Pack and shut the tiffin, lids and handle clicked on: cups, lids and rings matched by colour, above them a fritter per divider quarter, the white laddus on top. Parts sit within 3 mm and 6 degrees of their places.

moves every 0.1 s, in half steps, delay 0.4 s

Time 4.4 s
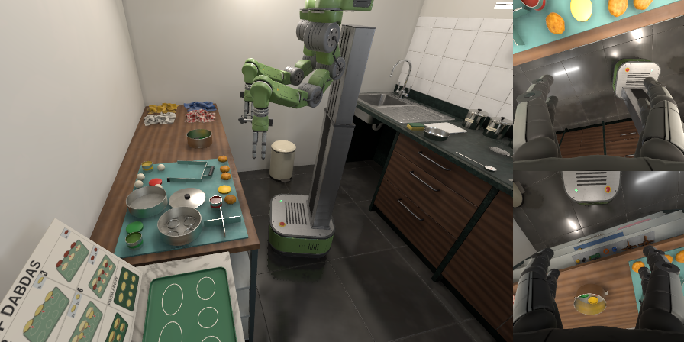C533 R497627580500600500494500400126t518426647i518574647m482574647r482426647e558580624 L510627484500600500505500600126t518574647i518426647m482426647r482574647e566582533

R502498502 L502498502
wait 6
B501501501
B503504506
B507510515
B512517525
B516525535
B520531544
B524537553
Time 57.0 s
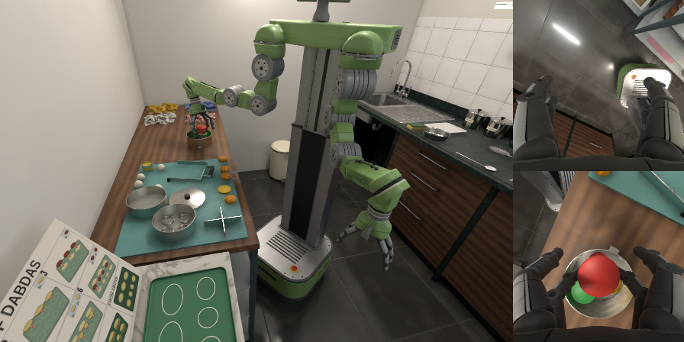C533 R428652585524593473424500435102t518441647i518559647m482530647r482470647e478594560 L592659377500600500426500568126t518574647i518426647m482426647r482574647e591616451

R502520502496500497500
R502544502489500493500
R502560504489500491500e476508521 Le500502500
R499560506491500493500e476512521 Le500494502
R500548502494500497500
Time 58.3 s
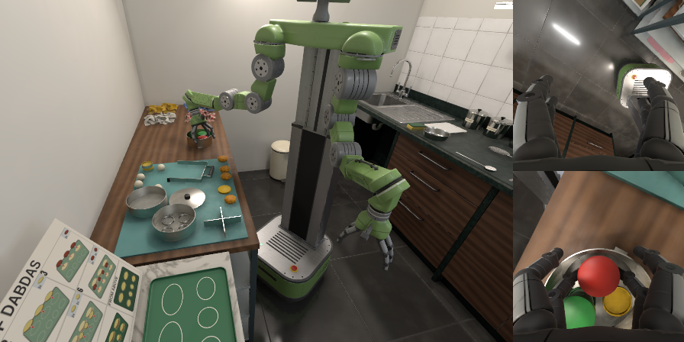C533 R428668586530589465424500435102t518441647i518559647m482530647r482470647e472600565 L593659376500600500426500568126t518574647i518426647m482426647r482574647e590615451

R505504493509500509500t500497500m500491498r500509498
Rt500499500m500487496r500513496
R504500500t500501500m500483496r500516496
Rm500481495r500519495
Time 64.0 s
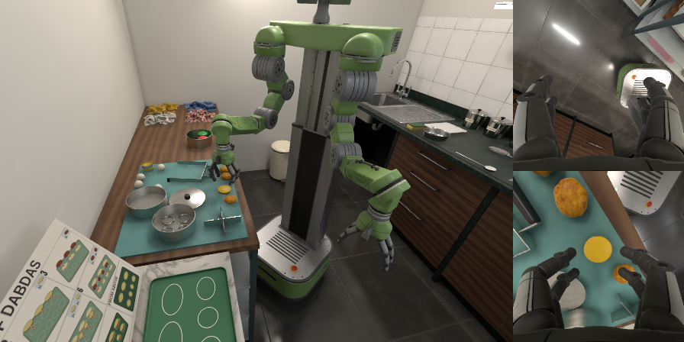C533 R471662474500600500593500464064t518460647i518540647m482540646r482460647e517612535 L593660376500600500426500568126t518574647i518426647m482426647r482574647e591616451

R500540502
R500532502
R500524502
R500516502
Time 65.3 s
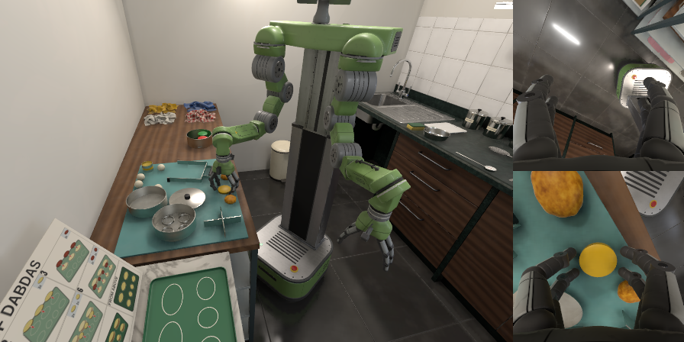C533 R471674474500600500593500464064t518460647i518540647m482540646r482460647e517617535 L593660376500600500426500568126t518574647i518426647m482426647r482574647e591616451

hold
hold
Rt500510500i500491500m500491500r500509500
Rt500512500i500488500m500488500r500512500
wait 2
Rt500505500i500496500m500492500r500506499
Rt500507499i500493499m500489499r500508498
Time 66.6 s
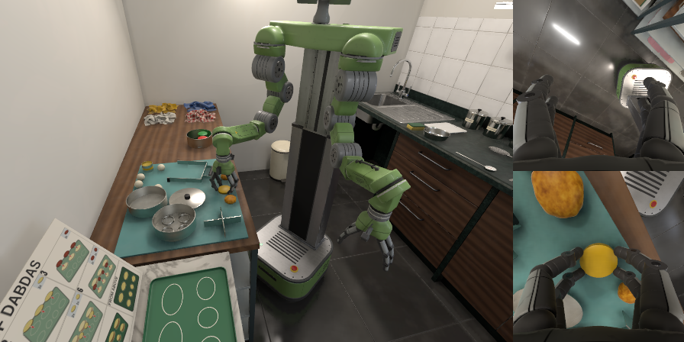C533 R471674474500600500593500464043t519471647i518530647m482531647r482470647e517617535 L593660376500600500426500568126t518574647i518426647m482426647r482574647e591616451

hold
R488480501500496500500
R470464500500492500500
R439464499500484500500
R409472501500474500500
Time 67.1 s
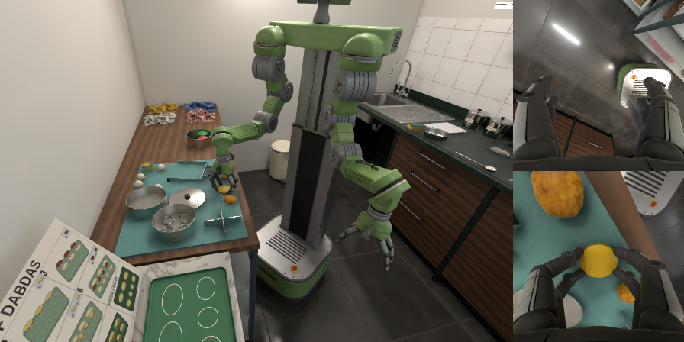C533 R471674474500600500593500464042t519472646i518529647m482530647r482471646e517617535 L593660376500600500426500568126t518574647i518426647m482426647r482574647e591616451

R388478507500464500500
R379480517500458500500
R379482531500454502500
R382482542500450502500
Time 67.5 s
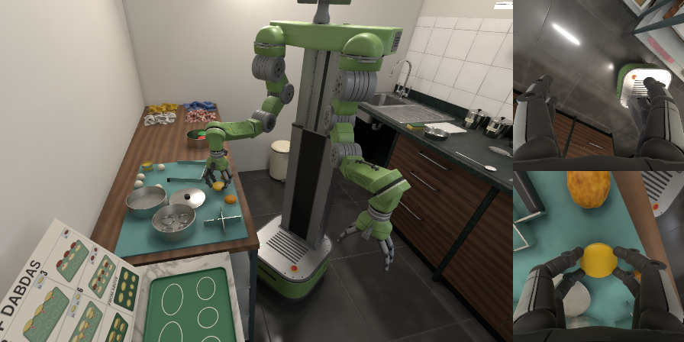C533 R456667474501600500598499478042t519472646i518529647m482530647r482471646e512614529 L593660376500600500426500568126t518574647i518426647m482426647r482574647e591616451

R385482552500448502500
R388482556498448502500
R388482556498448502500
R388482556500448502500
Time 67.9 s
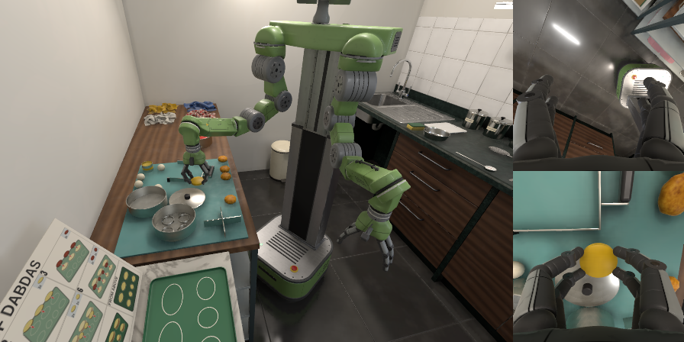C533 R431664480501600500599499513042t519472646i518529647m482530647r482471646e497609522 L593660376500600500426500568126t518574647i518426647m482426647r482574647e591616451

R386482556500448502500
R390484556500452502500
R397484551500458504500
R409484545500466504500
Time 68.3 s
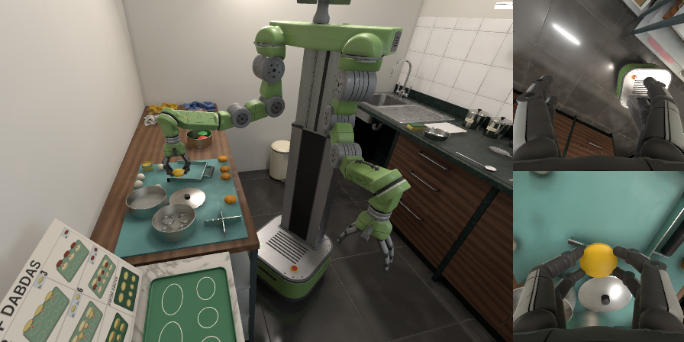C533 R410661490501600500589499545042t519472646i518529647m482530647r482471646e480602520 L593659376500600500426500568126t518574647i518426647m482426647r482574647e591616451

R426486537500474504500
R443490529500482502500
R462494519500488502500
R475494511500492502500
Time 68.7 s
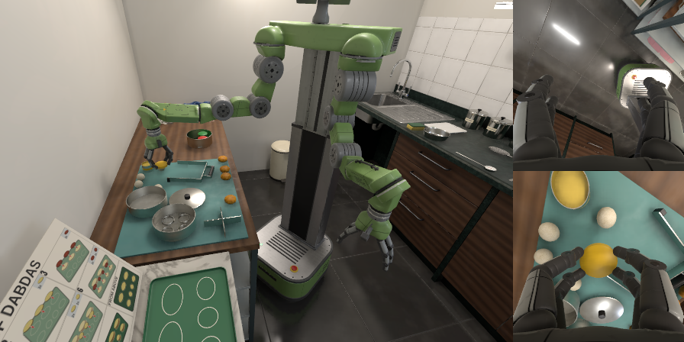C533 R388658501501600500572499570042t519472646i518529647m482530647r482471646e462594521 L592659376500600500426500568126t518574647i518426647m482426647r482574647e591616451

R487496508
R493496505498498502500
R496498502
R496496502
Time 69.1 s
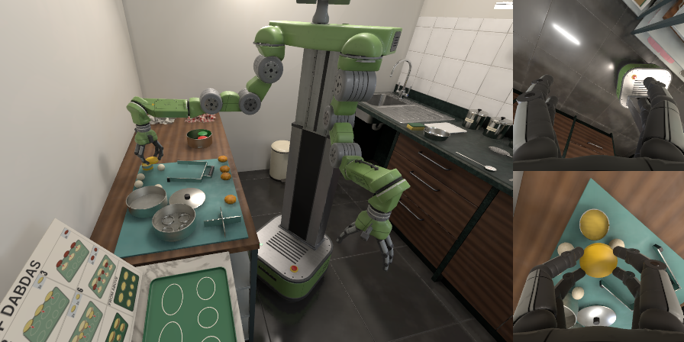C533 R378656506501600501564499577042t519472646i518529647m482530647r482471646e454588521 L593659376500600500426500568126t518574647i518426647m482426647r482574647e591616451

hold
hold
hold
hold
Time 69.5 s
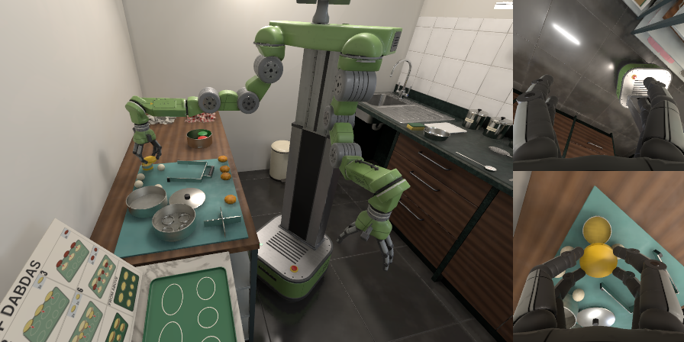C533 R377656506500600500563500577042t519472646i518529647m482530647r482471646e452588522 L593659376500600500426500568126t518574647i518426647m482426647r482574647e591616451

hold
R504498500
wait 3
R487500512505500505500
R473506523509500509500
R471518526509500511500
R478528521510500513500
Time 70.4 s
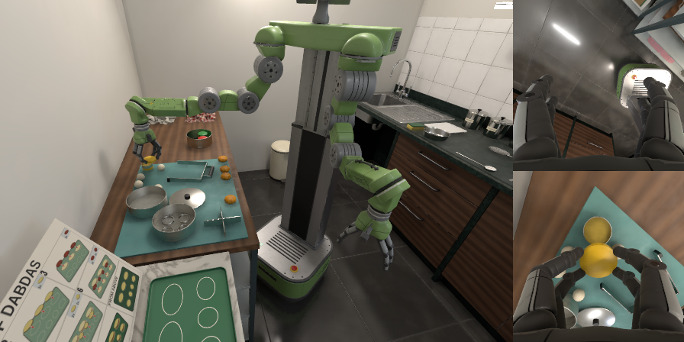C533 R377656506500600500563500577042t519472646i518529647m482530647r482471646e453588522 L593659376500600500426500568126t518574647i518426647m482426647r482574647e591616451

R489530511
R498522504503500506500
R502514502
R504510500
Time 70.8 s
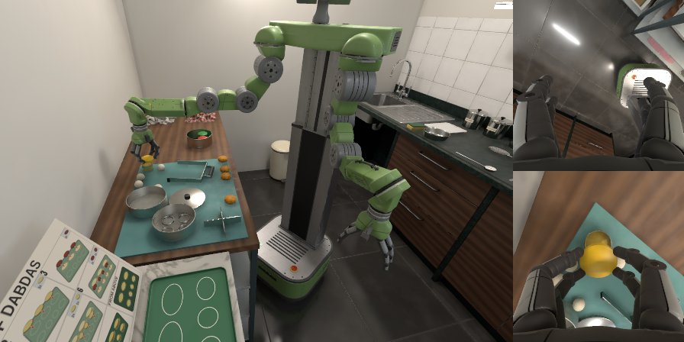C533 R372659510494600506563499577042t519472646i518529647m482530647r482471646e451590522 L593659376500600500426500568126t518574647i518426647m482426647r482574647e591616451

R498504502
R495500505
R497502506495500495500
R500506504491500489500
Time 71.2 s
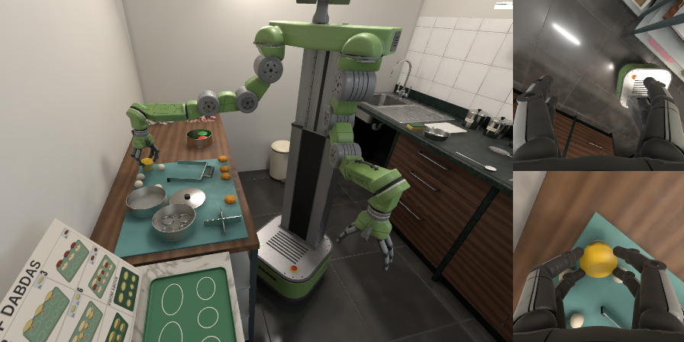C533 R371664511491599508563500577042t519472646i518529647m482530647r482471646e452592522 L593659376500600500426500568126t518574647i518426647m482426647r482574647e591616451

R500506502488500487500
R500506502491500489500
hold
hold
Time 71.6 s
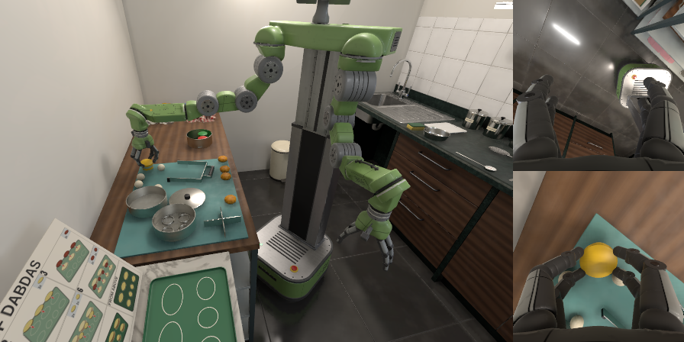C533 R370665512493600506563500577042t519472646i518529647m482530647r482471646e448590523 L593659376500600500426500568126t518574647i518426647m482426647r482574647e591616451

hold
Rt500481500i500518500m500517500r500483500e498512500
Rt500468499i500520501m500519501r500481501
Rt500468498i500520501m500520501r500480501
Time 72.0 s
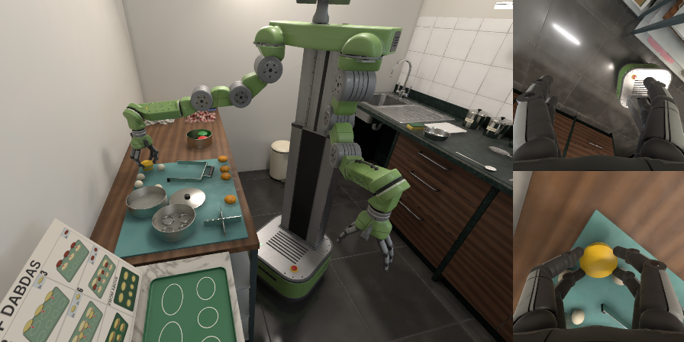C533 R369666512500600501563500577042t519472646i518529647m482530647r482471646e444587524 L593659376500600500426500568126t518574647i518426647m482426647r482574647e591616451

Rt500478497i500520498m500511499r500489499e498510500
Rt500494500i500515498m500500498r500499499e498510500
Rt499502502i500509499m500496499r500504500
R504496502500500500500r500505500
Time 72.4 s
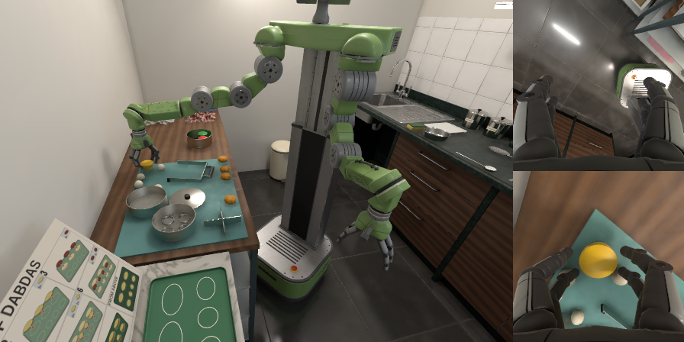C533 R370666512500600501563500577087t519444646i518546648m482546648r482454648e445588524 L592659376500600500426500568126t518574647i518426647m482426647r482574647e591616451

Rt500503501m500497500
Ri500499500
Rt500501500
R502498500
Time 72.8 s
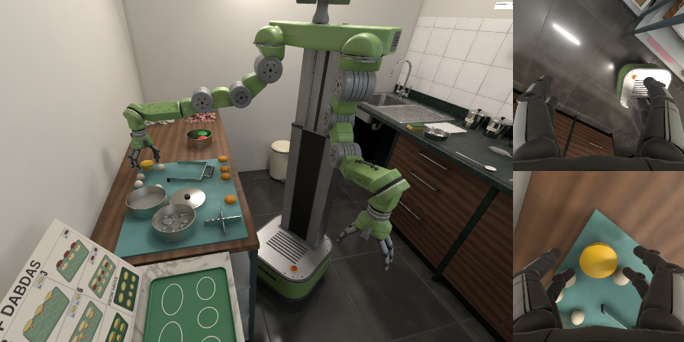C533 R370666512500600501563500577105t518439647i518560647m482546647r482454647e445588524 L593659376500600500426500568126t518574647i518426647m482426647r482574647e591616451

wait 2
R497506504512500515500
R493514507524500531500e554564483
R497516506528500535500e560570481
R497508506524500529500e548552484
R497506504517500520500e531532488
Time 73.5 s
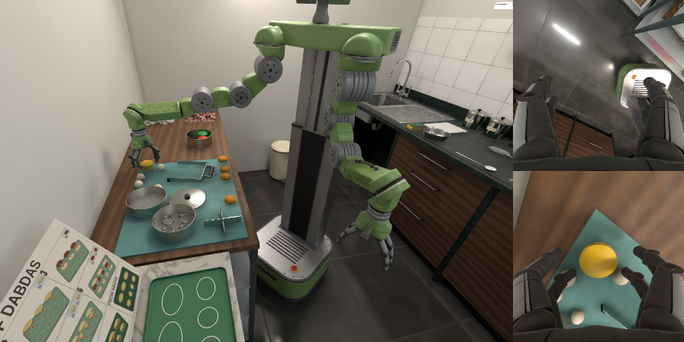C533 R369667512496600503563500577102t518441647i518559647m482544647r482455647e446590523 L592659376500600500426500568126t518574647i518426647m482426647r482574647e591616451

R498506502512500513500
R498504502507500507500
hold
R502500502500500502500
